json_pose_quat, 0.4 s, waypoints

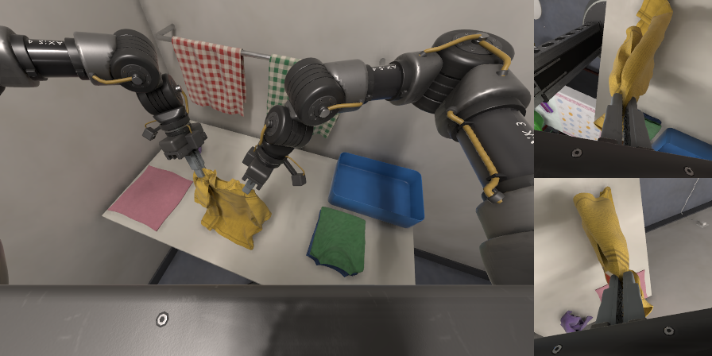R 392 50 313, -10 43 -90, -90 34 27, 4. L 443 184 314, -36 -25 -90, 90 -34 -27, 4. Base. Head 0 56. Camera 122 1 759, 56 0 -83, 0 -100 0
{"right": {"position": [0.392, 0.050, 0.313], "rotation": [0.078, -0.533, 0.815, 0.214], "gripper": 0.004}, "left": {"position": [0.443, 0.184, 0.314], "rotation": [0.004, -0.787, -0.574, 0.227], "gripper": 0.004}, "base": [0.000, 0.000, 0.000], "head": [0.001, 0.977]}

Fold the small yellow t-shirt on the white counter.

{"right": {"position": [0.425, 0.039, 0.279], "rotation": [0.095, -0.492, 0.845, 0.186], "gripper": 0.003}, "left": {"position": [0.476, 0.174, 0.279], "rotation": [-0.022, -0.760, -0.617, 0.205], "gripper": 0.002}}
